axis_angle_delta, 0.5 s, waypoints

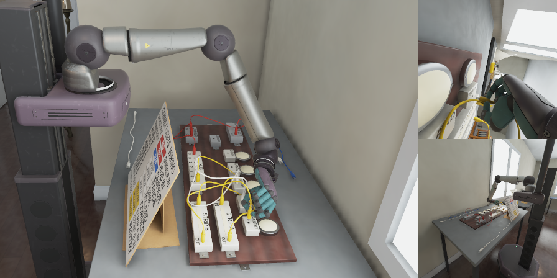R 493 -205 870, -73 -46 -51, 50 -86 6, 1, tips 17 35 106, 19 56 108, 6 44 65, -10 42 58, -22 41 52. Base. Camera 265 -984 1510, 12 88 -46, 99 -10 6

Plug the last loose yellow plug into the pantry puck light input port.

position: 0.0 -0.1 -1.2; rotation: 0.02 1.00 0.01 0.6; gripper: 0.0; thumb: 0.0 0.4 -0.2; index: 0.0 -0.3 -0.2; middle: 0.0 0.0 0.0; ring: 0.0 0.0 -0.1; little: 0.0 0.1 -0.1
